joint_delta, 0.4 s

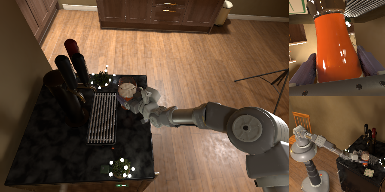R joints 48 80 31 77 -35 -35 -13, 728 -288 130, 95 -9 -31, 10 100 0, 82. Torso joints 308. Camera 399 29 763, 33 -47 -82, -74 -67 8

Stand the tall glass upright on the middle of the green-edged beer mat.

R471531464377653527468485 T497
